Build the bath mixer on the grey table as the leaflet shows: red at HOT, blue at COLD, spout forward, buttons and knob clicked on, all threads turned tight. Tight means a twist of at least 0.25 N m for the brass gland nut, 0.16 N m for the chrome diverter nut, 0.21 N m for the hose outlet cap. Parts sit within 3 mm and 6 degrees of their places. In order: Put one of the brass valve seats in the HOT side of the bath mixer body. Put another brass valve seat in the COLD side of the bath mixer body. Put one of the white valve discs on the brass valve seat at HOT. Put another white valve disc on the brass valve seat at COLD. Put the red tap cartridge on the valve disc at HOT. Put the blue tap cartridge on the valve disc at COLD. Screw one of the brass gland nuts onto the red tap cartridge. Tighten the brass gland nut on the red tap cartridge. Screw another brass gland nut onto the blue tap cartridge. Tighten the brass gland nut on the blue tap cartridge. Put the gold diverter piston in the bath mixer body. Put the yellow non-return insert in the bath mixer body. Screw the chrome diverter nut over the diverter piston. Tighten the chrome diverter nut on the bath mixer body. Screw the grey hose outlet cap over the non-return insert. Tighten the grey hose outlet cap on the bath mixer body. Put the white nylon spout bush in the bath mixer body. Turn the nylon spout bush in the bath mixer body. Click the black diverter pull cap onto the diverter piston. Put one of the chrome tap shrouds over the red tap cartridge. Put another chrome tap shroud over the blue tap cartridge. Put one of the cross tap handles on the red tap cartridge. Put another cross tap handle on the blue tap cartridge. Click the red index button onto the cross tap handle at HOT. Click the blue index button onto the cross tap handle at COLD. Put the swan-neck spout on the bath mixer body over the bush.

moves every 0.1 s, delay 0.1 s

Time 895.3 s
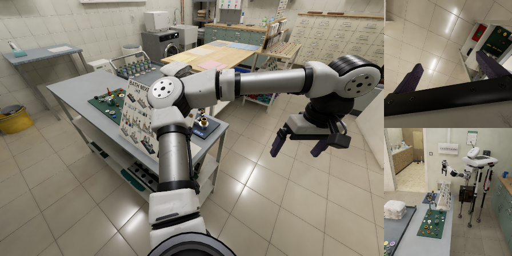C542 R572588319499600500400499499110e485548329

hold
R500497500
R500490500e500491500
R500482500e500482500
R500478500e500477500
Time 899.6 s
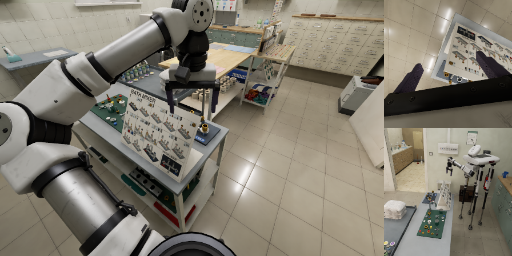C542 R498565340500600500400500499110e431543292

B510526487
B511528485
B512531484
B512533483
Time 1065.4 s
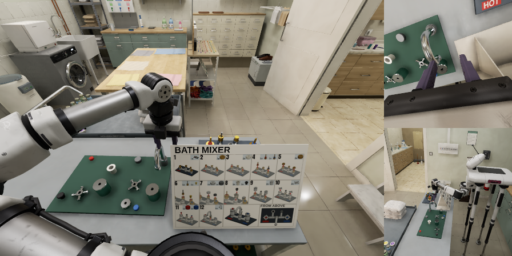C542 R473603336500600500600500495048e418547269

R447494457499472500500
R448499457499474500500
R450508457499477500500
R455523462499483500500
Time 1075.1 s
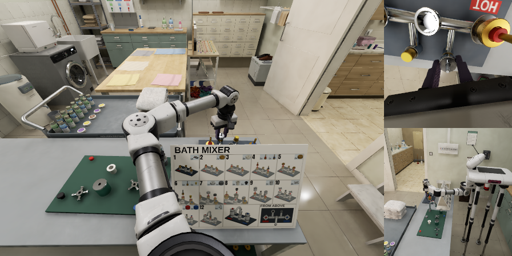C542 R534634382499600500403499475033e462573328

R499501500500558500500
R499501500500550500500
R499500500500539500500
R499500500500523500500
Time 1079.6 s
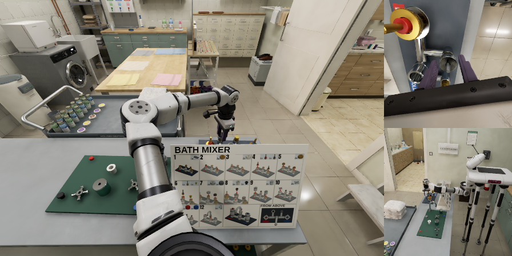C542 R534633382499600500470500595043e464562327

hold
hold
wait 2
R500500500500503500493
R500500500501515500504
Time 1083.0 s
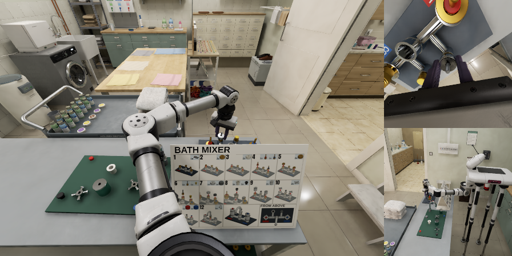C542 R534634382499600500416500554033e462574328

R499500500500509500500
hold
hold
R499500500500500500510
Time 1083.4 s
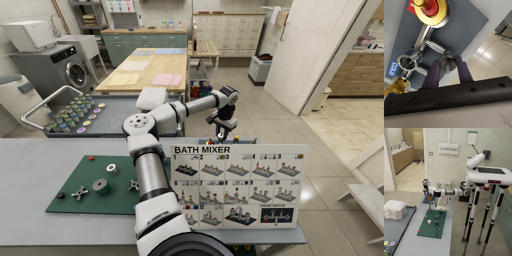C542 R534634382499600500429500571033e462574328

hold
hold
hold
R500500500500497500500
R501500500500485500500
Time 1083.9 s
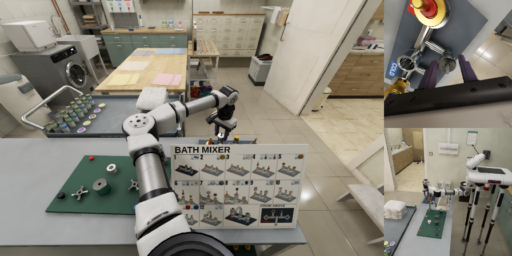C542 R534634382499600500429500571043e462574328

R501500500500470500500e500502500
R500500500500454500500
R500500500500444500500
R500500500500438500500
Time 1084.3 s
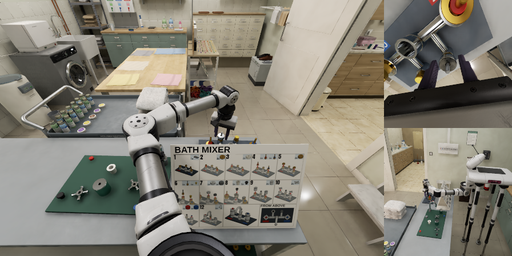C542 R534633382499600500405499530043e462574328

R500500499500437500500
R500500500500437500500
R500500500500438500500
R500500500500438500500
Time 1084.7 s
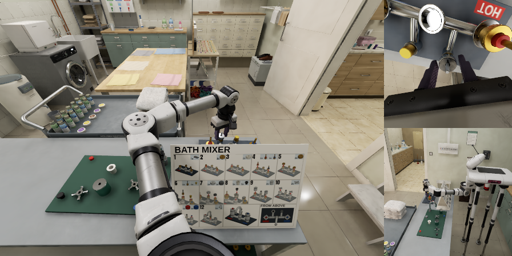C542 R534634382499600500416499446043e462573328

R500500500500437500500e500500500
R500500500500437499500
R500500500500437499500
R500500500500437500500
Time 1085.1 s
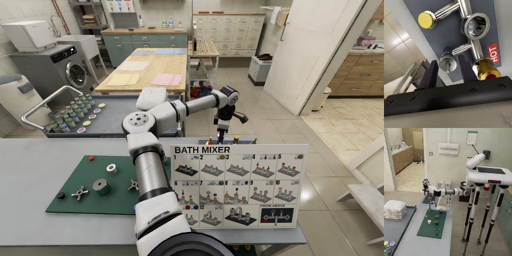C542 R534634382499600500488500401043e462572328

R500500500500437500500
R500500500500438500500
R500499500500438500500
R500499500500437500500
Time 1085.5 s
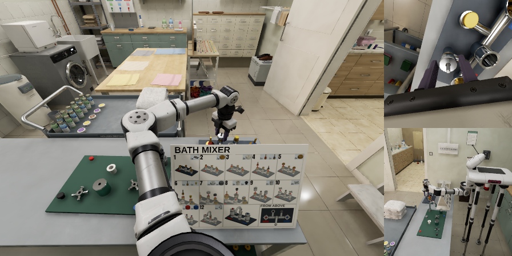C542 R534634382499600500568501427043e462570327

R500500500500437500500
R500501500500437500500
R500500500500438500500e499498499
R500499500500438500500
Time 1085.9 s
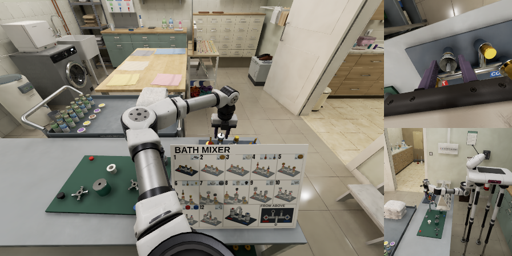C542 R534634382499600500600501506043e463568327

R500500500500437500500
R501500500500437500500
R500500500500437500500
R500500500500437500500
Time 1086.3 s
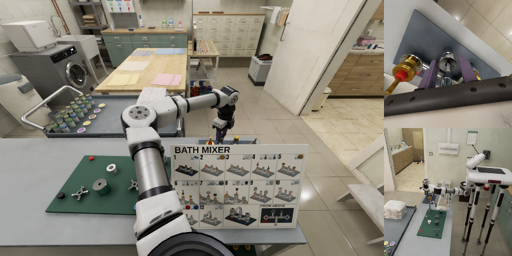C542 R534634382499600500559501581043e463566327

R500500500500439500500
R500500500500447500500
R500500500500459500500
R500500500500476500500
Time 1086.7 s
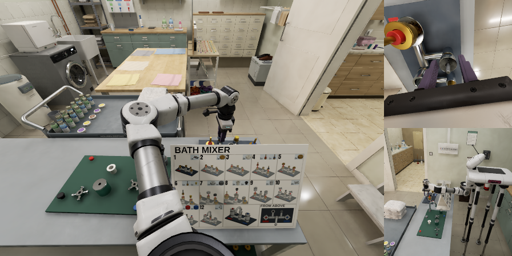C542 R534634382499600500484500599043e464563327

R500500500
hold
hold
R500500500500500500485
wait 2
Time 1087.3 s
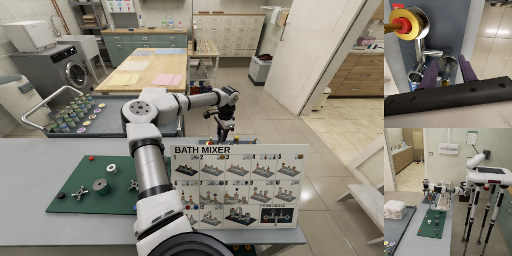C542 R534634382499600500470500595043e464562327

hold
hold
hold
R500500500500508500492
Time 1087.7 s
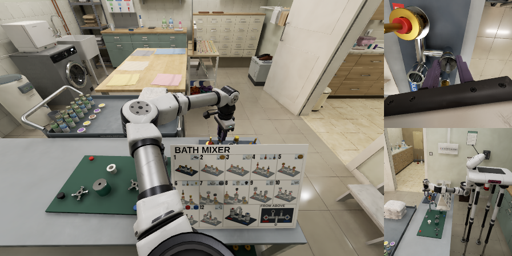C542 R534634382499600500470500595033e464562327

R499500500500522500500
R499500500500538500500
R499500500500552500500
R499500500500559500500
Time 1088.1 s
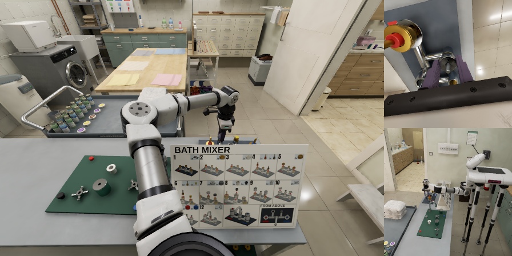C542 R534634382499600500507500600033e464563327

R499500500500562500500
R499500500500563500500
R499500500500563500500e498511501
R499500500500563500500
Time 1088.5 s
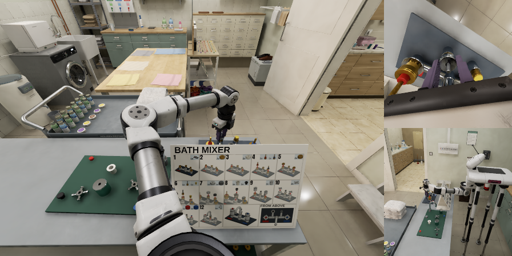C542 R534634381499600500581501559033e463566327

R500500500500562500500
R500500500500562500500
R500500501500563500500
R500500501500563500500
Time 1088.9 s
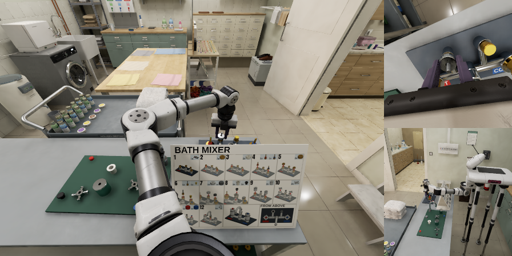C542 R534634381499600500597501476033e463569327

R500500500500563500500
R500500500500563500500
R500500500500563500500
R500500500500563500500
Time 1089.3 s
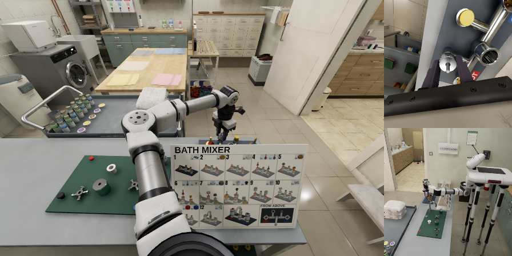C542 R534634381499600500544500410033e462571327

R500500500500563500500
R500500500500563500500
R500500500500562500500
R500500500500562500500
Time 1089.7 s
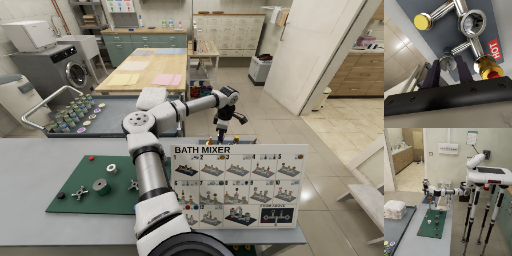C542 R534634382499600500458500409033e462572328

R500500500500563500500
R500500500500563500500
R500500500500563500500
R500500499500563500500
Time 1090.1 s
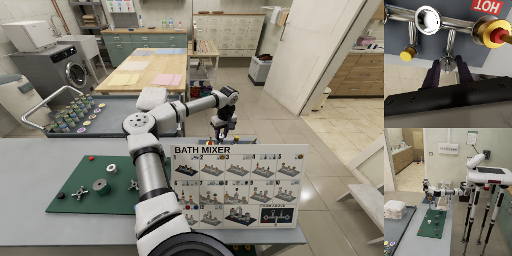C542 R534634382499600500404499474033e462573328

R500500499500563500500
R499500499500557500500
R499500499500548500500
R499500499500533500500
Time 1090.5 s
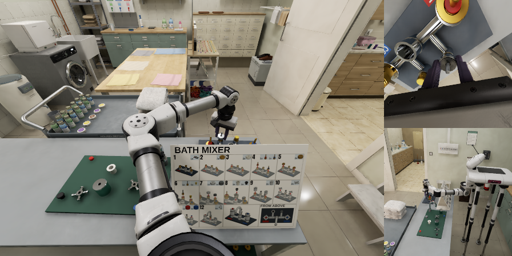C542 R534634382499600500415499553033e462574328

R499500500500516500500
hold
hold
R499500500500500500510
R499500499500500500509
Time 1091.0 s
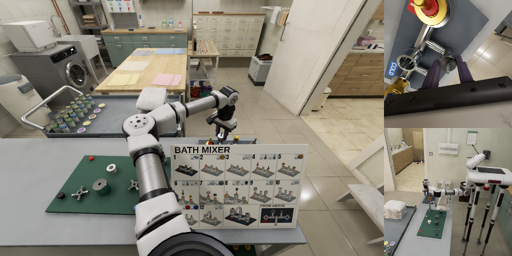C542 R534634382499600500429500570033e462575328

hold
hold
hold
hold
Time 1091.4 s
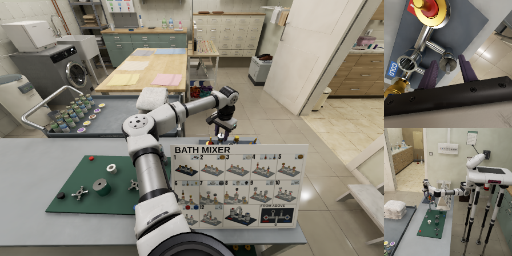C542 R534634381499600500429499571043e462575328

R500500501500497500500
R500500501500486500500
R501500500500472500500
R501500500499457500500
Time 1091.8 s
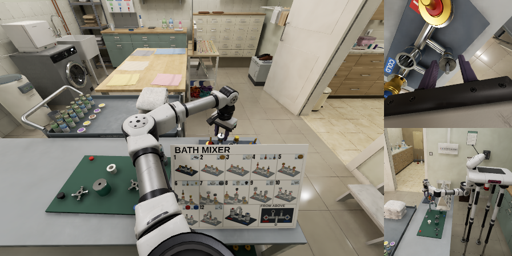C542 R534634382499600500421499561042e462574328

R500500500499446500500e500502500
R500500500500441500500
R500500500500440500500
R500500500500441500500
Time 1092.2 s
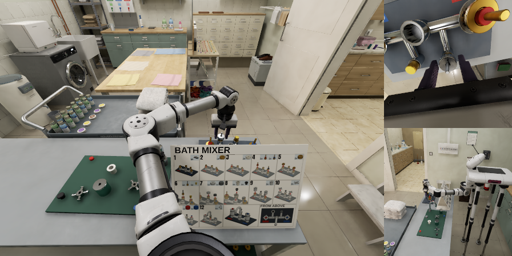C542 R534634382499600500400499491042e462575328

R500500500500441500500
R500500500500440500500
R500500500500440500500
R500500500500440500500
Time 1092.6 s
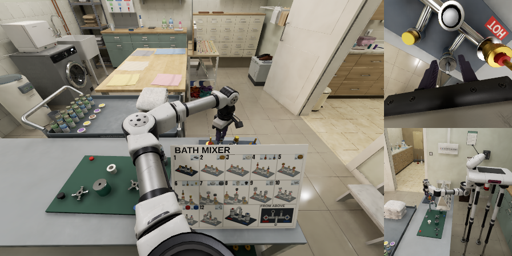C542 R534634382499600500440500420042e462573328

R500500500500442500500
R500500500500450500500
R500500500500461500500
R500500500500477500500
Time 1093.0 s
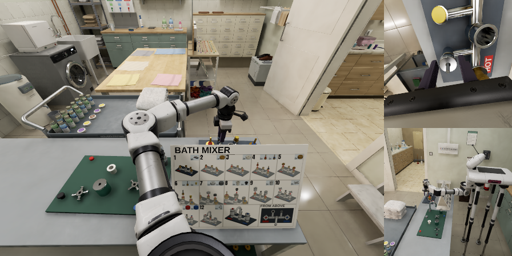C542 R534634382499600500510500401042e463572328

hold
hold
hold
R500500500500500499481
hold
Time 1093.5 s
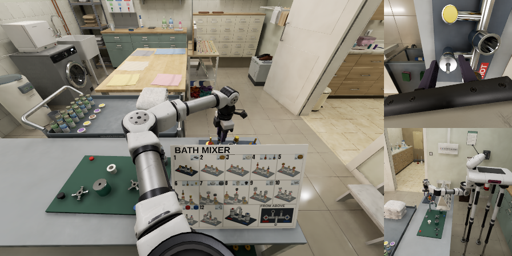C542 R534634382499600500524500403042e463571328

R500500500500500500500
hold
hold
hold
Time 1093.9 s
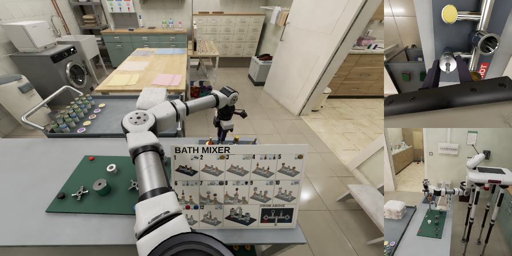C542 R534634382499600500524500403032e462571328

R500500500500508500500
R500500500500521500500
R500500500500537500500
R500500500500550500500
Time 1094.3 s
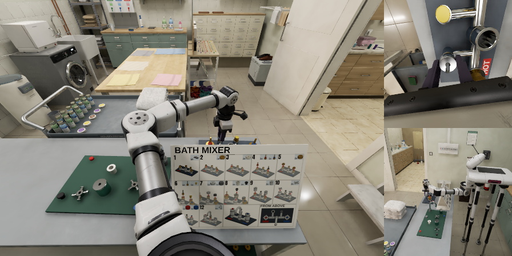C542 R534634382499600500505500400032e462571328

R500500500500558500500
R500500500500561500500
R500500500500561500500
R500500500500561500500
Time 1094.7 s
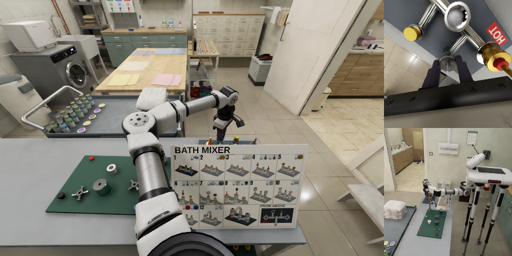C542 R534634382499600500432499427032e462573328

R500500500500561500500
R500500500500561500500
R500500500500558500500
R500500500500551500500
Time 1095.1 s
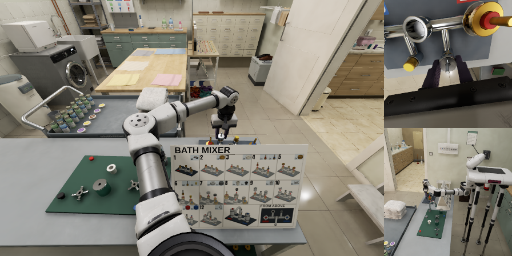C542 R534634382499600500400499502033e462574328

R500500500500544500500e498506499
R500500500500536500500
R500500500500528500500
R500500500500520500500
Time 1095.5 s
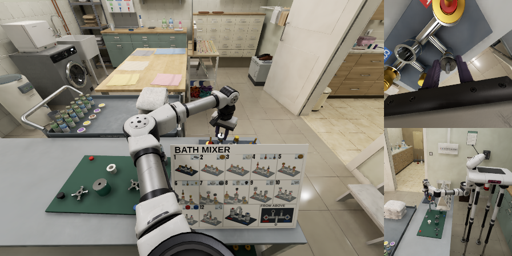C542 R534634382499600500416499554033e462575328

R499500500500514500500
R499500500500509500500
R500500500500507500500
R500500500500505500500
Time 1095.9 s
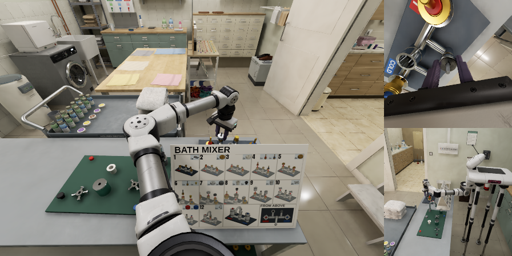C542 R534634382499600500426500567033e462575328

R500500500500504500500
hold
hold
R500500500500501500513
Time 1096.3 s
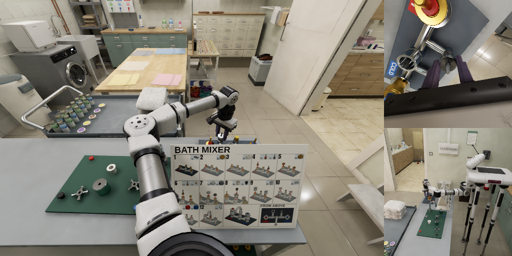C542 R534634382499600500428500570033e462575328

hold
hold
hold
hold
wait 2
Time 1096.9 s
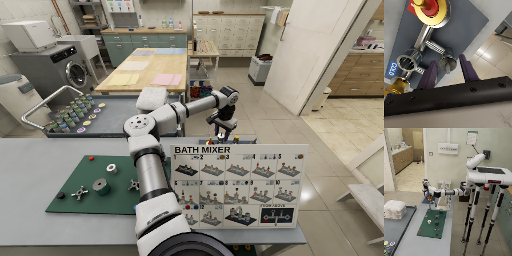C542 R534634382499600500429500570046e462575328

hold
R499493500
R498484500
R489470500500495500500
R478463499500489500500
R461465497500480500500
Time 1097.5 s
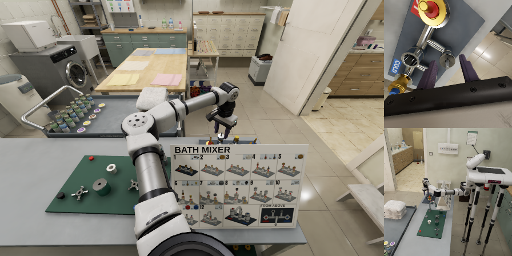C542 R532628382499600500428500569046e461572327

R449474496500472500500
R444485497500465500500
R447493497499461500500
R451499497499459500500
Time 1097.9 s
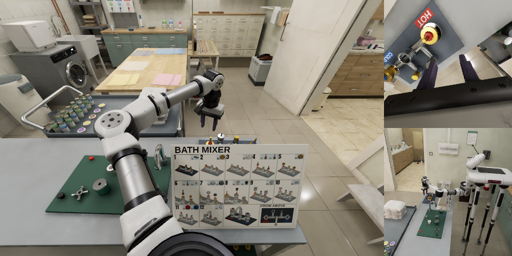C542 R514617380499600500408499538046e449566319

R453500496499457500500
R455500494500457500500
R456500493500457500500
R456500491500457500500
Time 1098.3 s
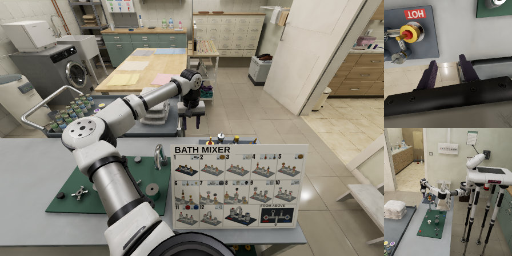C542 R495616378500600500402500480046e437564310

R456500490499456500500
R457500488499457500500
R458500487500457500500
R458500486500457500500
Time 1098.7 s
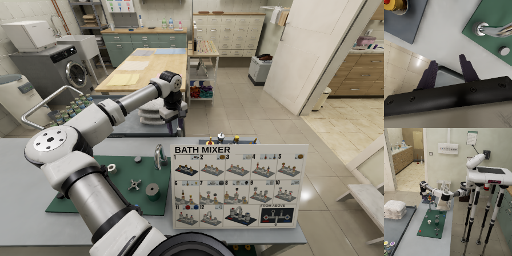C542 R477616374500600499431500427046e428562299

R458500484499456500500
R458500483499457500500
R458501482500457501500
R456504480500458501500
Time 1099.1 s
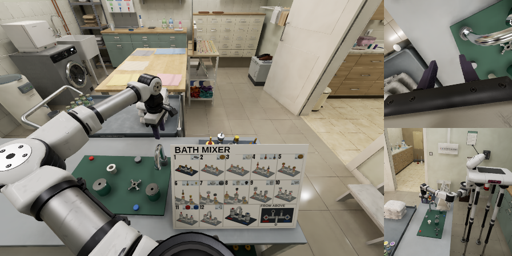C542 R460616368500600499485499401046e421560287

R453508478500460500500
R453518478500470500500
R458527480500481500500
R473530487499492500500
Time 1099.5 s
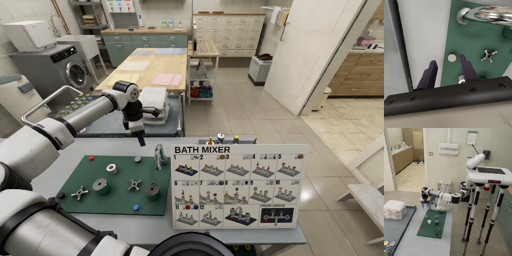C542 R442620359500600500538500408046e415560273

R487526494
R497515499
R499506499
hold
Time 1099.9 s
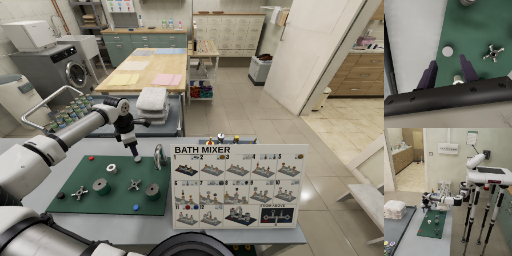C542 R434630355500600499545499411046e413564269

hold
hold
R500508501
R499517501
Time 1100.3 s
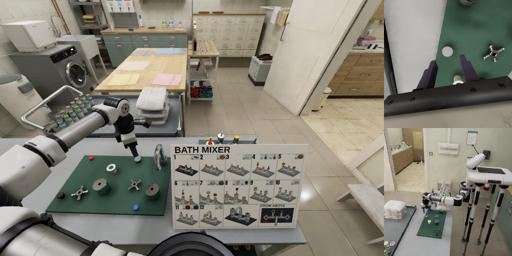C542 R434630355500600499544499410046e413564269

R499527500
R499530500
R500528500
R500523500
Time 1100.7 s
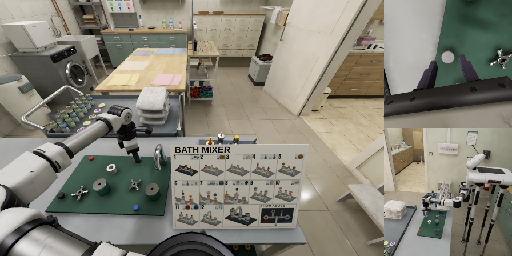C542 R434641355500600499544499410046e412569269

R500517500
R500513500
R500507500
hold
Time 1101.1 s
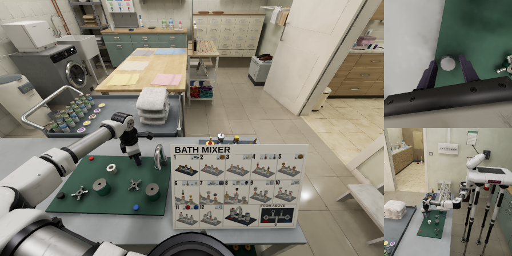C542 R434647355500600499544499410046e412573270

hold
R500500500500499500477
hold
hold
hold
